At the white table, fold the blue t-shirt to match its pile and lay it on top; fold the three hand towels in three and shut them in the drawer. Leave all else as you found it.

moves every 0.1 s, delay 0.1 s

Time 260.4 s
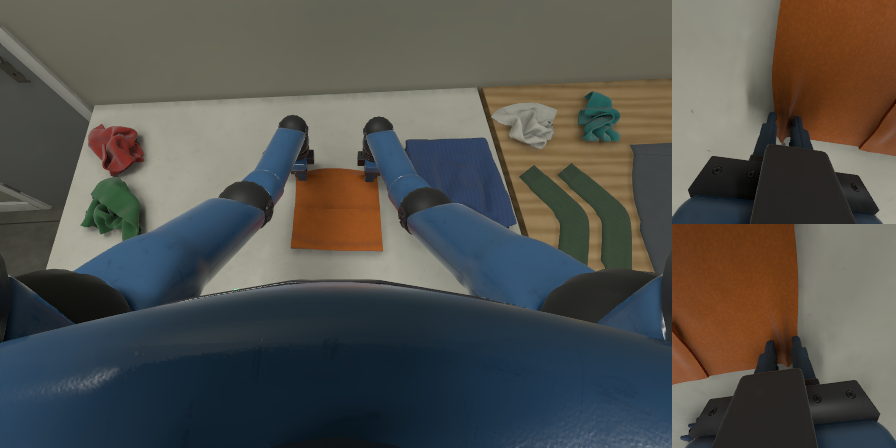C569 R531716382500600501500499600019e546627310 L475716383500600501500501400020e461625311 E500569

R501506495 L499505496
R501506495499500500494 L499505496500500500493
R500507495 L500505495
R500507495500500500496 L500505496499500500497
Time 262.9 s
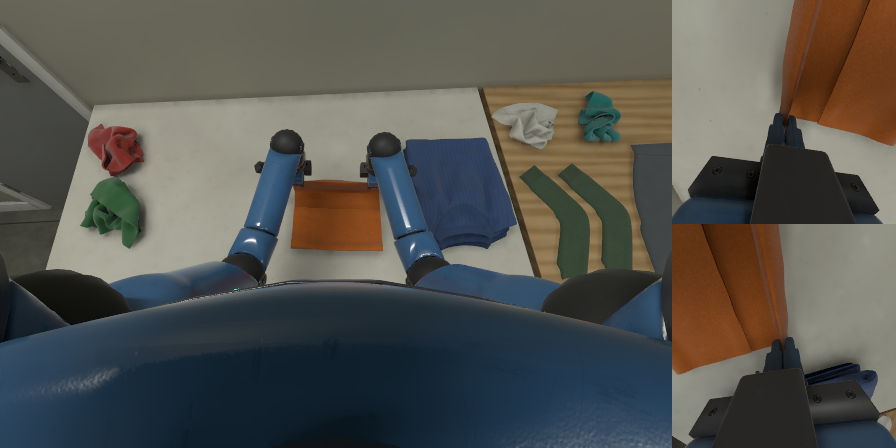C569 R532700363500599517502483599006e552644274 L475700365500598518499518402006e456644275 E500569

R501494477506500500500 L500495477506500500500
R501497477506500500500 L499496477506500500500
R500499477506500500500 L499499477506500500500
R500501477507500500500 L500501478506500500500
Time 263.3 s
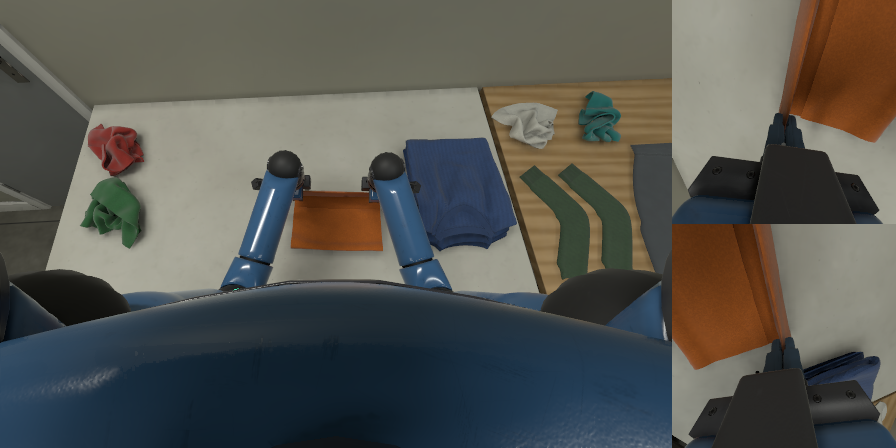C569 R532698353500597526502474597006e555647260 L475697355500596527499527404006e453647261 E500569

R501503476507500500500 L500503478506500500500
R501504476506500500500 L500504478507500500500
R501505478506500499500 L500505478507500500500
R501506479507500499500 L499506479507500500500
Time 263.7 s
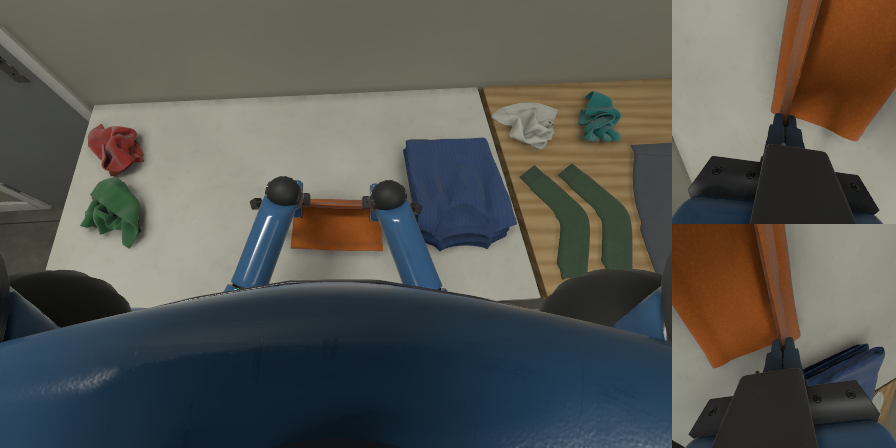C569 R532699343500594535502465593006e560647246 L475699345500593536499536407006e448647247 E500569

R501509479507500500500 L500508479507500500500
R500512480507500500500 L500511480507500500500
R501515483508500500500 L500515483508500500500
R501516485509500500500 L500516486508500500500
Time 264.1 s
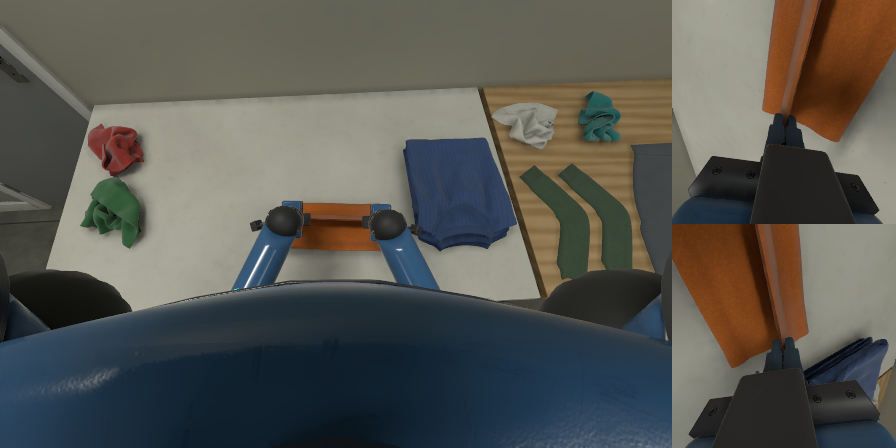C569 R533703334501589546501454589006e566645234 L475703337500589546499546411006e442645235 E500569

R500517489508500500500 L499516490508500500500
R500517493507500500500 L499515494507500500500
R501513496505500500500 L500513496505500500500
R501509498504500500500 L500509498504500500500
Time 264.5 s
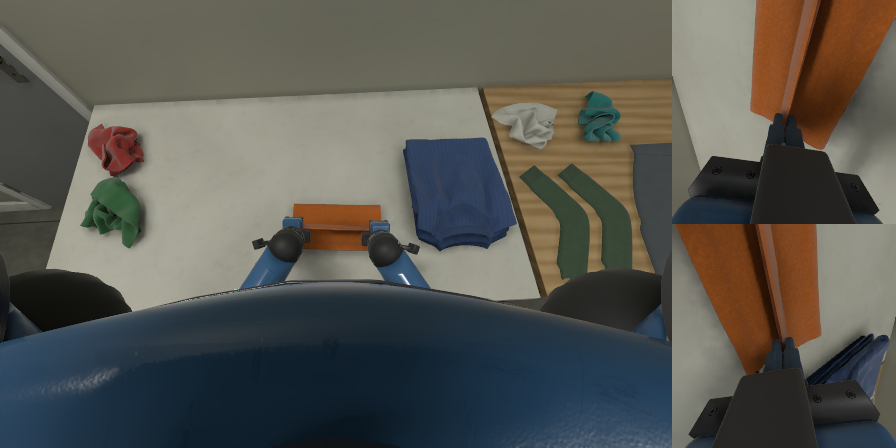C569 R533711330501583555501445583006e571643230 L475710333500583556499556417006e439644231 E500569

R500505499 L500505499
R500502499 L500502499
hold
hold
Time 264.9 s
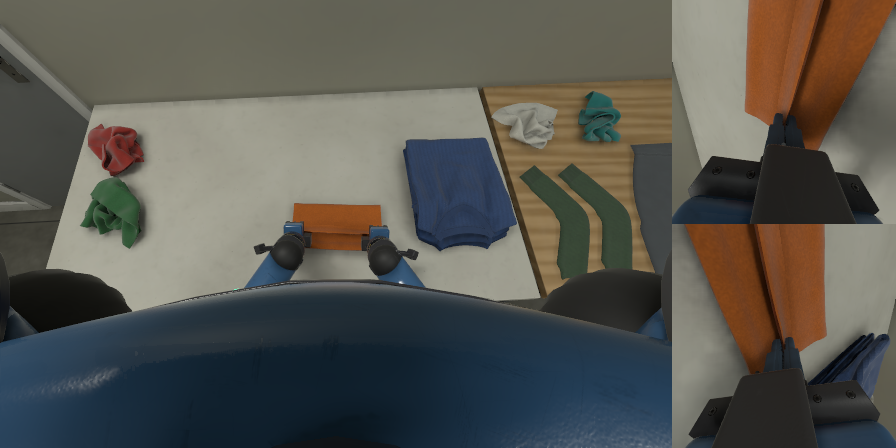C569 R533712330501582558502442582006e571643229 L475712332501582558499558418006e438644230 E500569

hold
hold
L499500501
L499501501
L499501501
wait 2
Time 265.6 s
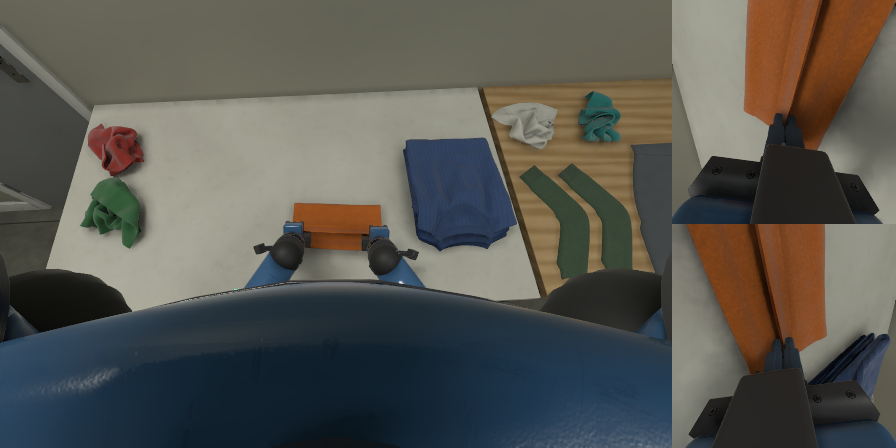C569 R533712330500582558502442582006e571643229 L475712333501582558499558418006e438644230 E500569

hold
R501498499499500499503 L500498498500500500503
R501496497498500499516 L500496497499500500516
R500494495497500500500 L499495495497500500500
R500493493496500500526 L499493494496500500526
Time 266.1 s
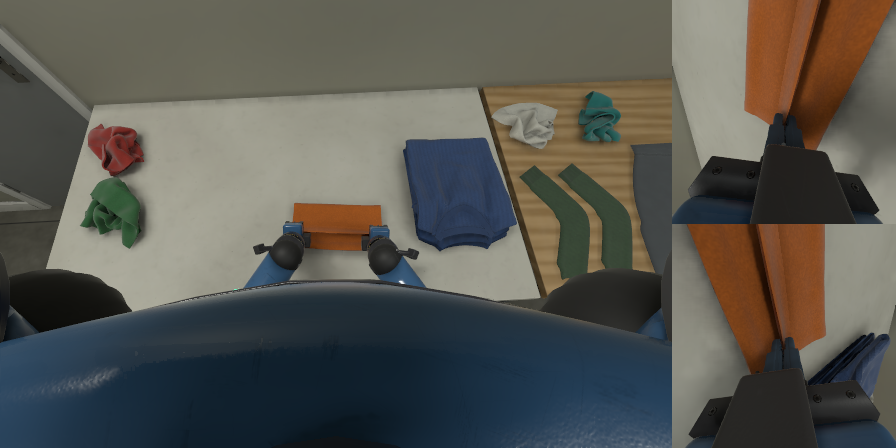C569 R533711328501583555501445583010e572643229 L475710331501583556499556417009e438643230 E500569

R501493493495500499500 L499494493495500500500
R500495494494500500517 L500495494494500500518
R500496495493500500500 L500496495493499500500
R500497495493500500509 L500496495493500500509
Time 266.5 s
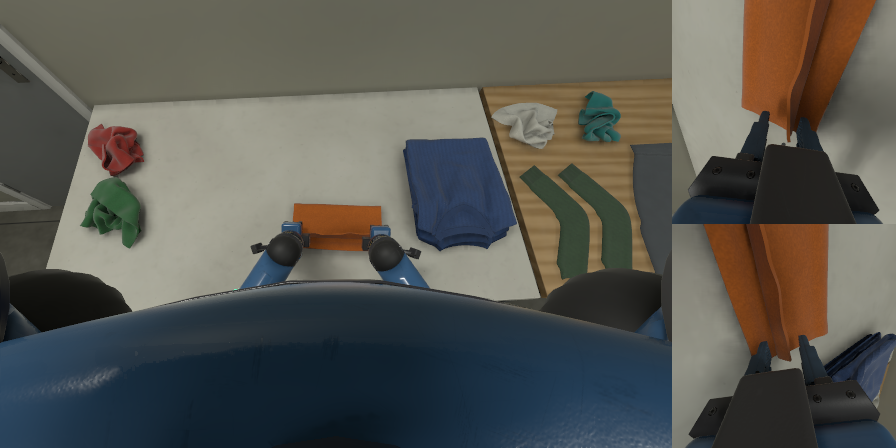C569 R533708326501588548501452588041e571643229 L475708328501587549499549413041e438644230 E500569

R500496494493500500500 L500497494493500500500
R500496493493500500500 L500496492493500500500
R499496491494500500500 L500495491494500500500
R499495489494500500500 L500495489494500500500
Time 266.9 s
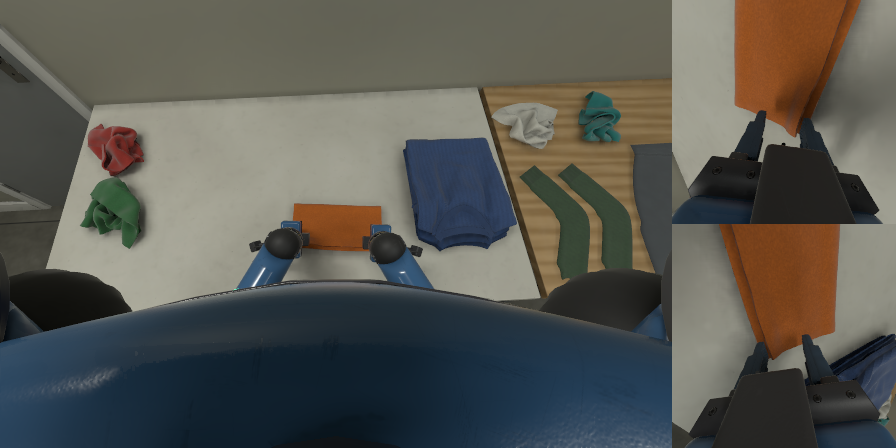C569 R533707322501592539501461592050e570643230 L475706325501592540499540408050e439644230 E500569

R500494488494500500500 L500495488494500500500
R500494488494500500500 L500494488494500500500
R500494490495500500500 L500494489495500500500
R500493491496500500500 L500493491496500501500
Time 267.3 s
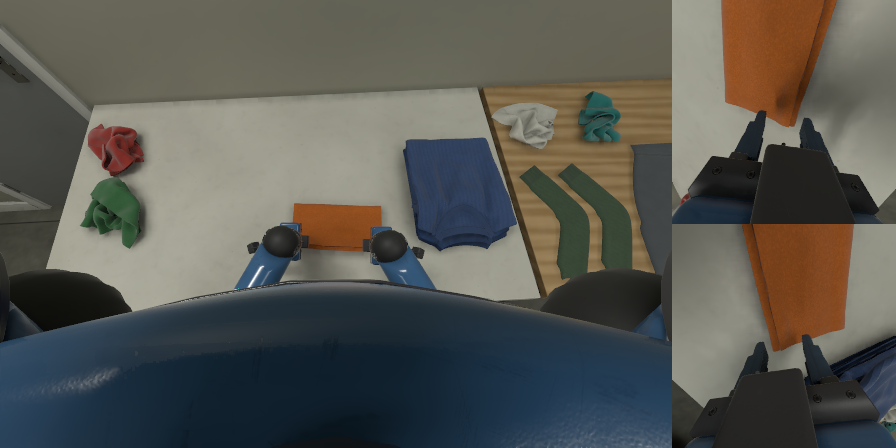C569 R533704317501595531501469595050e571643229 L475704320501595532499532405050e439644230 E500569

R500492492496500500500 L500492492496500501500
R500492492496500500500 L500491493496500500500
R500491493496500500500 L499491493496500500500
R500490493497500500500 L500490494497500500500
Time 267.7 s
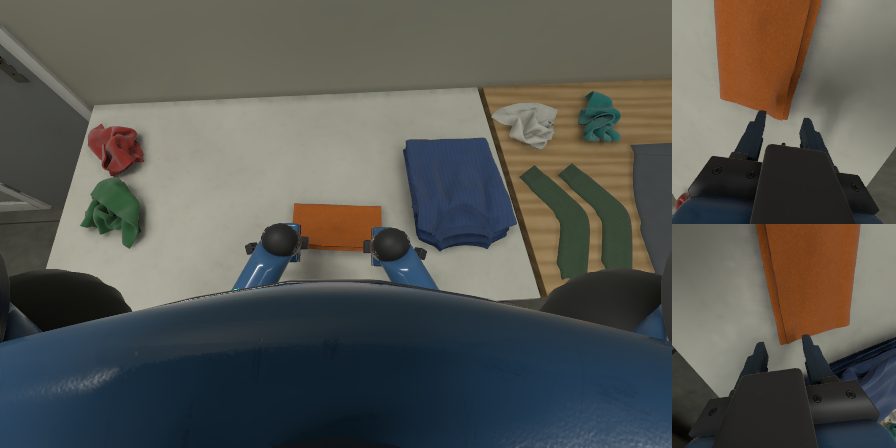C569 R533700314501597525501475597050e571643229 L475700317500597526499526403050e439644230 E500569

R499489495497500500500 L500490494497500500500
R499489495497500500500 L500489495497500500500
R500489496 L500490496498500500500
R500491497499500500500 L500491497499500500500
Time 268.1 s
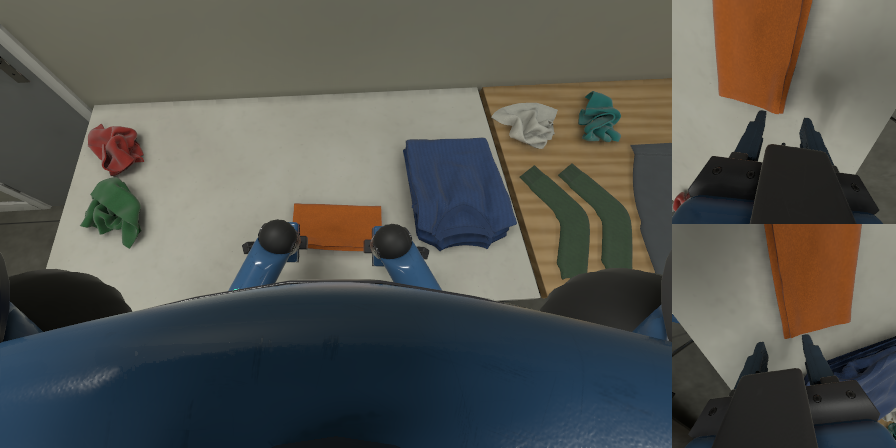C569 R533695312501598522501478598050e571643229 L475695314500597523499523403050e439644230 E500569

R500493498499500500500 L500493498499500500500
R500495499499500500500 L500495499499500500500
L500497500
hold
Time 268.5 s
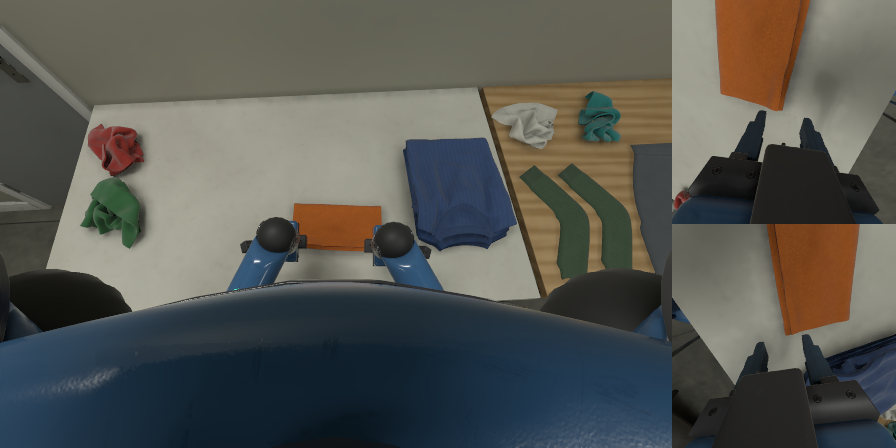C569 R533693311501598521501479598050e571643229 L475693314500598521499521402050e439644230 E500569

hold
hold
B500503500
B499508501
B498514501
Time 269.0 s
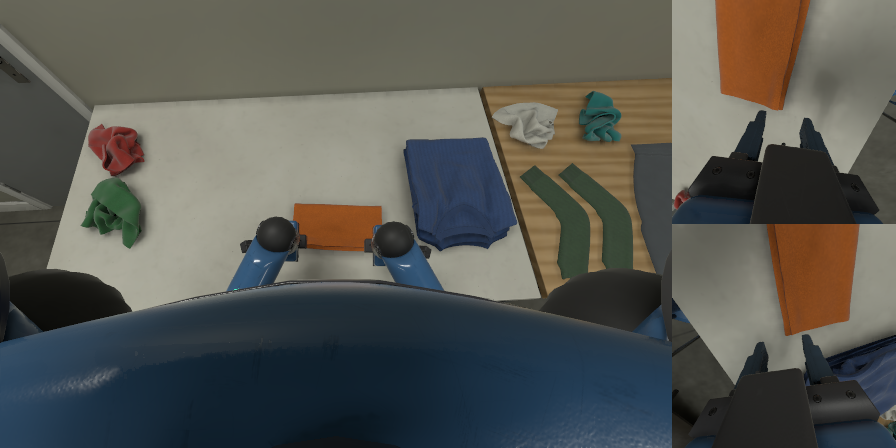C569 R532693311501598521501479598050e570643229 L474693314500598521499521402050e438644230 E500569

B498519501
B497524501
B496529502
B496534502
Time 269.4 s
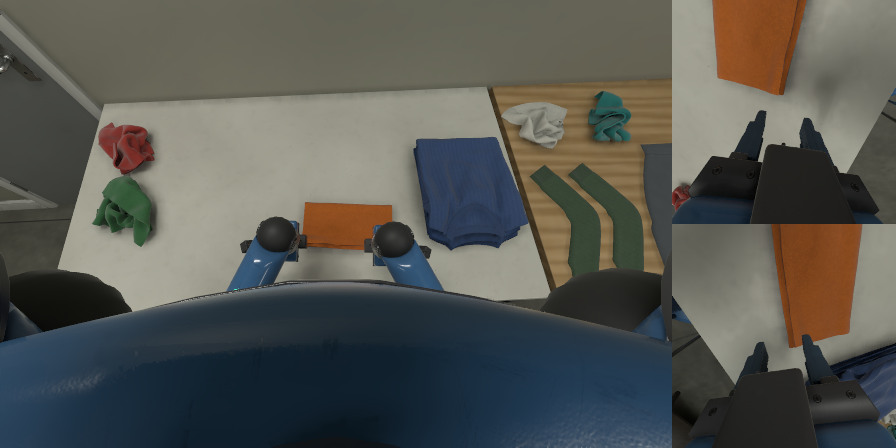C569 R532693311501598521501479598050e570643229 L475693314500598521499521402050e439644230 E500569

B496538502
B495541502
B495545502
L499500499 B495548502
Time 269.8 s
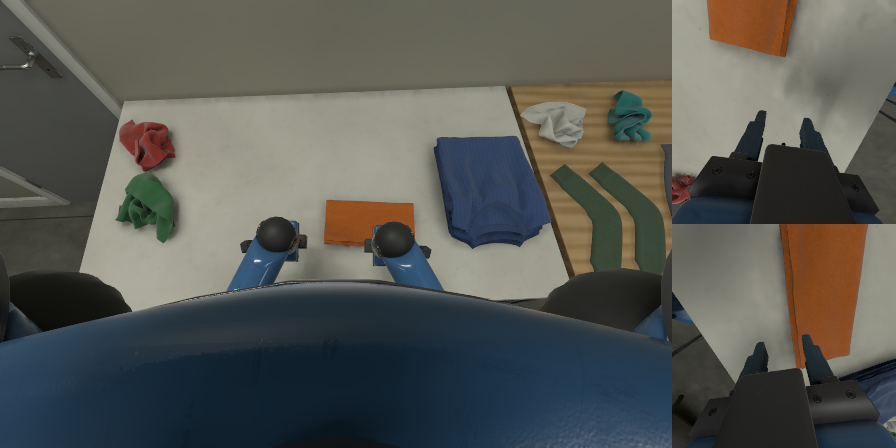C569 R532693311501598521501479598050e570643229 L475693314500598521499521402050e438644230 E500569

B494551503
B494552503
B494554503
B494554503
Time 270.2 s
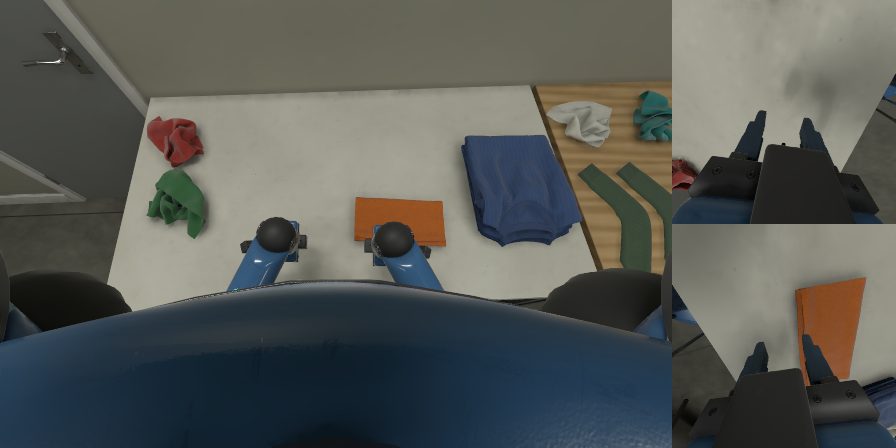C569 R533693311501598521501479598050e571643229 L475693314500598521499521402050e439644230 E500569

B493554503
B494554503
B494553503
B494551503
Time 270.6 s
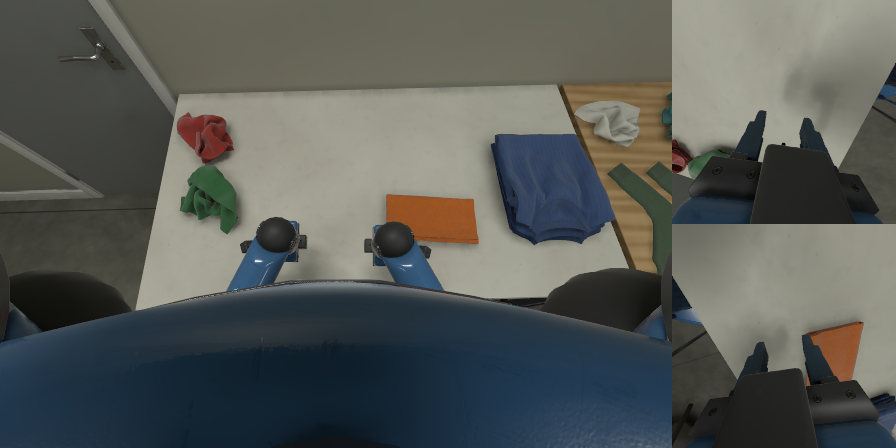C569 R533693311501598521501479598050e571643229 L475693314500598521499521402050e439644230 E500569

B494550502
B495547502
B495544502
B495540503
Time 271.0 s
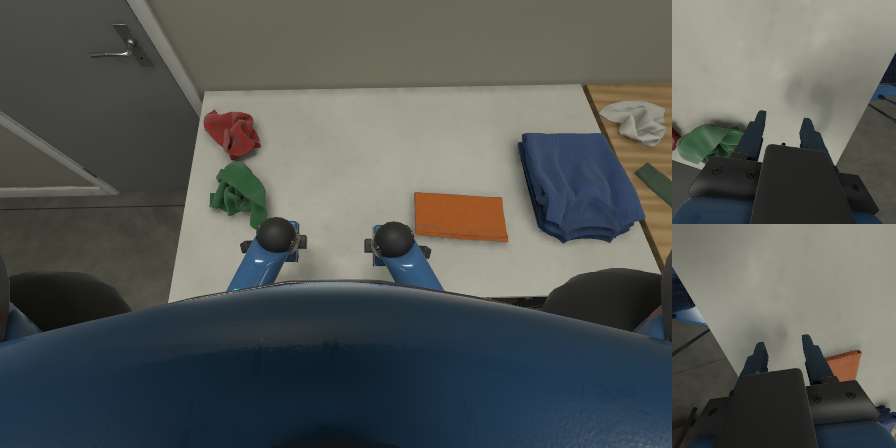C569 R533693311501598521501479598050e571643229 L475693314501598521499521402050e439644230 E500569

B496536502
B496531502
B497527501
B498522501
